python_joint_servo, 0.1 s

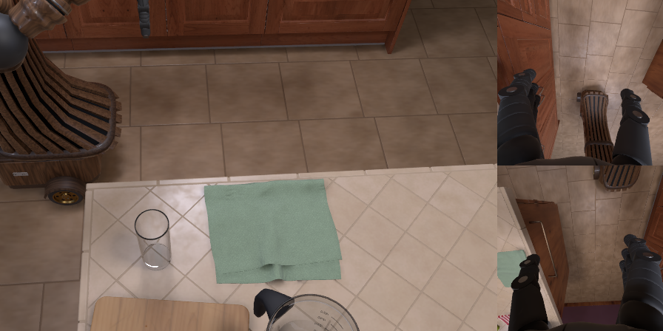R joints 22 76 128 94 -115 -48, 382 -402 1159, 0 0 -100, 0 100 0, 126, tips 0 -75 145, 23 74 147, 0 74 147, -23 74 147. L joints 51 0 60 0 -111 90, 699 237 973, 0 0 -100, 0 -100 0, 126, tips 0 76 145, 23 -74 147, 0 -74 147, -23 -74 147. Torso joints 800. Camera 450 -1381 2036, 11 54 -84, 99 -10 6
right.servo_j([0.379, 1.330, 2.240, 1.632, -2.010, -0.842])
right.gripper.move(0.126)
right.move_thumb(0.000, -0.075, 0.145)
right.move_index(0.023, 0.074, 0.147)
right.move_middle(0.000, 0.074, 0.147)
right.move_ring(-0.023, 0.074, 0.147)
left.servo_j([0.894, 0.000, 1.048, 0.000, -1.942, 1.571])
left.gripper.move(0.126)
left.move_thumb(0.000, 0.076, 0.145)
left.move_index(0.023, -0.074, 0.147)
left.move_middle(0.000, -0.074, 0.147)
left.move_ring(-0.023, -0.074, 0.147)
torso.move(0.800)

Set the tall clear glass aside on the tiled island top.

right.servo_j([0.380, 1.325, 2.239, 1.629, -2.014, -0.843])
right.move_thumb(0.000, -0.074, 0.145)
right.move_index(0.023, 0.073, 0.147)
right.move_middle(0.000, 0.073, 0.147)
right.move_ring(-0.023, 0.073, 0.147)
left.servo_j([0.895, 0.000, 1.045, 0.000, -1.940, 1.571])
